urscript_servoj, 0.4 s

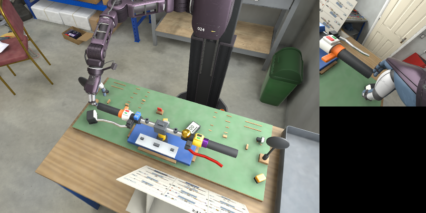R joints 97 54 -107 70 89 -44 23, 630 -337 1014, 0 10 -99, 100 -3 0, 47, tips 13 11 104, 13 74 104, 4 68 106, -8 34 55, -18 33 50. Torso joints 705. Base. Camera 1041 166 1725, -53 -27 -80, -40 92 -5
servoj([1.6846, 0.9359, -1.8612, 1.2186, 1.5579, -0.7671, 0.3939])
rq_move(105)
set_thumb([0.013, 0.011, 0.104])
set_index([0.013, 0.074, 0.104])
set_middle([0.004, 0.068, 0.106])
set_ring([-0.008, 0.034, 0.055])
set_little([-0.018, 0.033, 0.050])
set_torso([0.705])
set_base([0.000, 0.000, 0.0000])

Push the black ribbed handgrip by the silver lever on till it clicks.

servoj([1.6871, 0.9178, -1.8614, 1.2433, 1.5544, -0.7660, 0.4060])
rq_move(120)
set_thumb([0.012, 0.011, 0.105])
set_index([0.025, 0.064, 0.105])
set_middle([0.005, 0.067, 0.105])
set_base([0.000, 0.000, 0.0017])
